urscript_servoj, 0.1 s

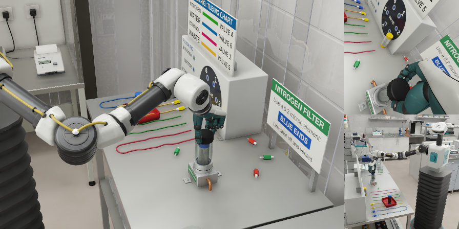R joints 19 61 85 68 -71 -14, 480 -555 163, -1 0 -100, 99 16 -1, 46, tips 14 17 124, 25 78 126, 6 77 125, -10 40 59, -21 39 54. Torso joints 447. Base. Camera -372 -1217 865, 63 59 -51, 68 -73 0
servoj([0.3336, 1.0670, 1.4845, 1.1893, -1.2386, -0.2463])
rq_move(134)
set_thumb([0.014, 0.017, 0.124])
set_index([0.025, 0.078, 0.126])
set_middle([0.006, 0.077, 0.125])
set_ring([-0.010, 0.040, 0.059])
set_little([-0.021, 0.039, 0.054])
set_torso([0.447])
set_base([0.000, 0.000, 0.0000])

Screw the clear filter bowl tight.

servoj([0.2315, 1.0626, 1.6226, 0.9166, -1.2010, 0.2453])
rq_move(173)
set_thumb([0.019, 0.059, 0.109])
set_index([0.022, 0.054, 0.120])
set_middle([0.005, 0.055, 0.117])
set_ring([-0.010, 0.040, 0.058])
set_little([-0.021, 0.039, 0.053])
set_base([0.000, 0.000, -0.0002])
